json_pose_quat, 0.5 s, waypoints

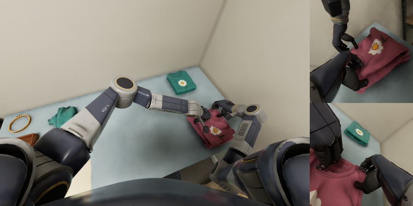R 445 -399 70, 5 4 -100, 96 26 6, 36, tips 15 21 124, 21 73 125, 4 72 125, -13 71 122, -28 73 109. L 376 -275 78, 0 0 -100, -35 94 0, 41, tips 15 -19 124, 21 -75 125, 4 -75 125, -13 -74 121, -29 -75 109. Base. Head 0 58. Camera 102 -3 729, 53 0 -85, 0 -100 0
{"right": {"position": [0.445, -0.399, 0.070], "rotation": [0.006, 0.606, 0.795, 0.030], "gripper": 0.036, "thumb": [0.015, 0.021, 0.124], "index": [0.021, 0.073, 0.125], "middle": [0.004, 0.072, 0.125], "ring": [-0.013, 0.071, 0.122], "little": [-0.028, 0.073, 0.109]}, "left": {"position": [0.376, -0.275, 0.078], "rotation": [0.000, 0.177, -0.984, 0.001], "gripper": 0.041, "thumb": [0.015, -0.019, 0.124], "index": [0.021, -0.075, 0.125], "middle": [0.004, -0.075, 0.125], "ring": [-0.013, -0.074, 0.121], "little": [-0.029, -0.075, 0.109]}, "base": [0.000, 0.000, 0.000], "head": [-0.001, 1.012]}

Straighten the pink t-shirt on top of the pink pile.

{"right": {"position": [0.450, -0.397, 0.070], "middle": [0.004, 0.073, 0.124], "ring": [-0.013, 0.073, 0.122], "little": [-0.027, 0.075, 0.109]}, "left": {"position": [0.374, -0.269, 0.079], "rotation": [0.001, 0.177, -0.984, 0.001], "gripper": 0.040, "thumb": [0.015, -0.020, 0.124], "index": [0.021, -0.074, 0.125], "ring": [-0.013, -0.074, 0.122], "little": [-0.027, -0.077, 0.109]}}
